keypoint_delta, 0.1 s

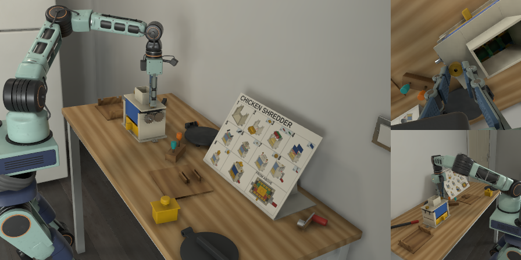R -130 650 1632, 0 100 0, -20 0 98, 26. Base. Camera 827, 3 43 90, 100 -7 0

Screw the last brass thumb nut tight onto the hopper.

R501498501502500489497500509
